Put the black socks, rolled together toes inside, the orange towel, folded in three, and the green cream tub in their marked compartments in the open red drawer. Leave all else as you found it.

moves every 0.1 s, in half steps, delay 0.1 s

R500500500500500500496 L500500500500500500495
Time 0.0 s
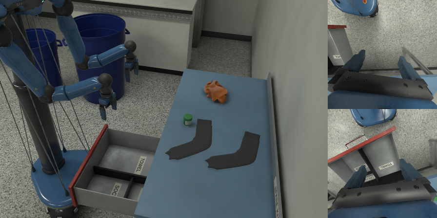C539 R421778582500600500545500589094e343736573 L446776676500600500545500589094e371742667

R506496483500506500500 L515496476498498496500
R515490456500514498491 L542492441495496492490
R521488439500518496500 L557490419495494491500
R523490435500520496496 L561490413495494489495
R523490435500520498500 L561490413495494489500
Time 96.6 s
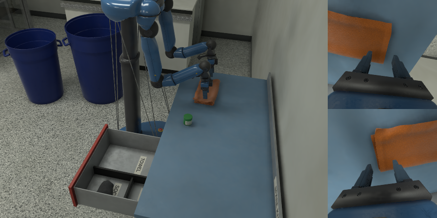C539 R572797659515599505525492596058e490770660 L590798725511599489526508596058e514770760

R500500500
R500508500502500502500 L500508498500502504500
R496540500509502511500 L500540496498502516500
R492566503514502519500 L497566492495504525500
R494568501512502515500 L499568494496504519500
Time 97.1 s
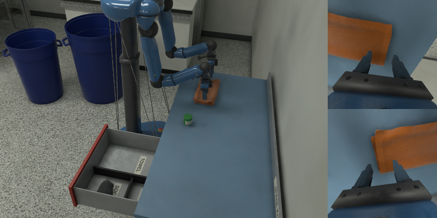C539 R571801659511599508526489596058e490770660 L589801725506599489527510596058e516770759

R496558500505500508487 L500556498499502508488
R498536500502500502500 L498534498498500504500
R498516502502500500475 L496516498498500500476
R499508508504500500500 L497508494496500500500
R501508510508500499474 L497508490492500503475
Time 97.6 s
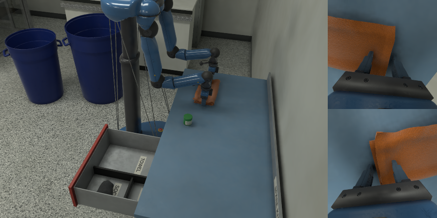C539 R571814660504599514527485595047e490770659 L589813723496599486528515595045e517769759

R503508510512500497500 L497508492489500505500
R503508508514500496490 L499508494487500506490
R503508510518500496490 L497508492483500506490
R503508510516500496492 L497508492484498504492
R503506510496500502492 L497506492506500499492
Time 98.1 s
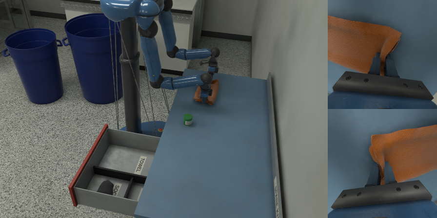C539 R571813663509596528526471592016e489770659 L588813720492596472527529592016e517769760

R503506508475500509493 L497506492526500495493
R503504506465500510493 L499504492535500490493
R501504506463500510493 L499504494537500490493
R501504506467500510500 L500504496533500492500
R502504504471500509500 L500504496529500493500
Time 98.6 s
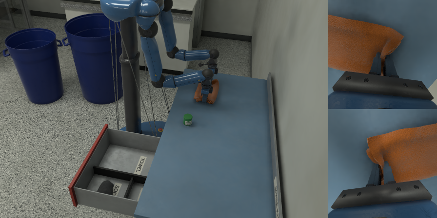C539 R572813665503600509528491596013e492770660 L587813719498600491528509596013e518769757

R502504502473500509500 L500504498527500493500
R500506500477500507500 L500504498523500493500
R500506500486500504500 L500506498514500496500
hold
L500508500
